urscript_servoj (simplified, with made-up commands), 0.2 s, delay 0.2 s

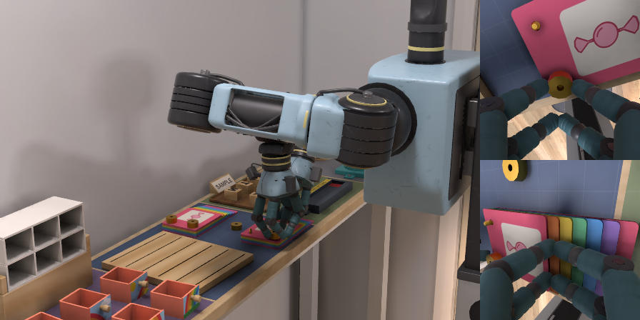R joints 65 67 -88 121 -87 51 -44, 380 -131 842, 1 54 -84, 1 -84 -54, 0, tips 19 -10 131, 19 1 127, -19 -2 126, -19 -14 130. L joints 96 12 -110 107 -84 72 -19, 336 -15 858, -8 3 -100, -36 -93 0, 19, tips 19 18 130, 19 -17 131, -19 -7 128, -19 5 127. Torso joints 672. Base. Camera -336 1298 1455, 48 -83 -29, -87 -50 -1
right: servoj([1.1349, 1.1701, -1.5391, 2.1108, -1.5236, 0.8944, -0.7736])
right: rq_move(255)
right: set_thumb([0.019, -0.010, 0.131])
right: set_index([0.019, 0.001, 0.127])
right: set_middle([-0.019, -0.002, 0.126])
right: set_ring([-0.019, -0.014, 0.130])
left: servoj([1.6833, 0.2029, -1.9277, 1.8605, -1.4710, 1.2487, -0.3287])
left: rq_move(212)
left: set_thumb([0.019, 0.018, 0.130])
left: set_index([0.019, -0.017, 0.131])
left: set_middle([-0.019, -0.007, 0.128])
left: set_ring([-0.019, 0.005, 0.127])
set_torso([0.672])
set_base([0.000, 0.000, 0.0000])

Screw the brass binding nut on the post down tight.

right: servoj([1.1260, 1.1562, -1.5489, 2.0969, -1.5361, 0.8898, -0.7742])
right: set_thumb([0.019, -0.005, 0.129])
right: set_index([0.019, 0.003, 0.128])
right: set_middle([-0.019, 0.001, 0.127])
right: set_ring([-0.019, -0.007, 0.128])
left: servoj([1.6943, 0.1930, -1.9381, 1.8595, -1.5315, 1.2955, -1.3667])
left: rq_move(245)
left: set_thumb([0.019, 0.006, 0.126])
left: set_index([0.019, 0.002, 0.123])
left: set_middle([-0.019, 0.000, 0.125])
left: set_ring([-0.019, -0.002, 0.124])
set_base([0.000, 0.000, -0.0001])
